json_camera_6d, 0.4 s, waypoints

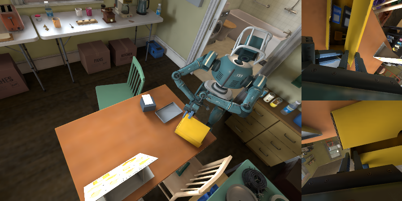R 295 145 1316, -59 64 -49, 80 52 -29, 13. L 322 135 1256, -42 85 33, -38 16 -91, 20. Base. Camera 1147, 16 -63 -76
{"right": {"position": [0.295, 0.145, 1.316], "rotation": [-0.069, 0.569, 0.819, 0.803, 0.519, -0.293], "gripper": 0.013}, "left": {"position": [0.322, 0.135, 1.256], "rotation": [0.822, 0.509, -0.255, -0.382, 0.161, -0.910], "gripper": 0.020}, "base": [0.000, 0.000, 0.000]}

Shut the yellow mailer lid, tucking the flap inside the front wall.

{"right": {"position": [0.314, 0.122, 1.335], "rotation": [-0.064, 0.571, 0.819, 0.804, 0.516, -0.297], "gripper": 0.013}, "left": {"position": [0.321, 0.137, 1.258], "rotation": [0.821, 0.511, -0.255, -0.384, 0.164, -0.909], "gripper": 0.018}, "base": [0.000, 0.000, 0.000]}
